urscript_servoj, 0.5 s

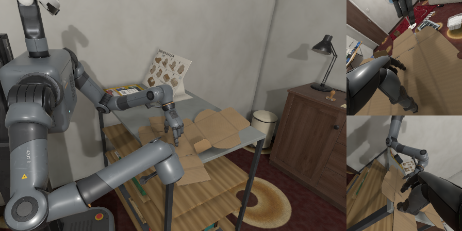R joints -2 51 1 116 109 -69 -78, 470 -211 876, 27 43 -86, -3 90 44, 16, tips 16 24 124, 26 69 125, 6 44 75, -13 40 67. L joints 27 16 -30 104 39 -84 -25, 549 15 843, 7 10 -99, -35 93 7, 66, tips 17 13 122, 28 -97 126, 6 -44 75, -13 -40 67. Torso joints 619. Base. Camera 307 -894 1447, 23 86 -46, 97 -23 5
servoj([-0.0318, 0.8982, 0.0128, 2.0178, 1.9057, -1.2042, -1.3640]) # right
rq_move(212) # right
set_thumb([0.016, 0.024, 0.124]) # right
set_index([0.026, 0.069, 0.125]) # right
set_middle([0.006, 0.044, 0.075]) # right
set_ring([-0.013, 0.040, 0.067]) # right
servoj([0.4798, 0.2730, -0.5212, 1.8074, 0.6862, -1.4625, -0.4285]) # left
rq_move(79) # left
set_thumb([0.017, 0.013, 0.122]) # left
set_index([0.028, -0.097, 0.126]) # left
set_middle([0.006, -0.044, 0.075]) # left
set_ring([-0.013, -0.040, 0.067]) # left
set_torso([0.619])
set_base([0.000, 0.000, 0.0000])

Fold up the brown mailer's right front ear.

servoj([-0.0636, 0.7841, 0.0404, 1.8301, 2.1027, -1.3410, -1.4714]) # right
rq_move(213) # right
set_index([0.026, 0.068, 0.124]) # right
set_middle([0.006, 0.043, 0.075]) # right
servoj([0.4901, 0.2734, -0.5426, 1.7759, 0.6688, -1.4713, -0.4246]) # left
rq_move(86) # left
set_index([0.027, -0.092, 0.126]) # left
set_base([0.000, 0.000, -0.0005])
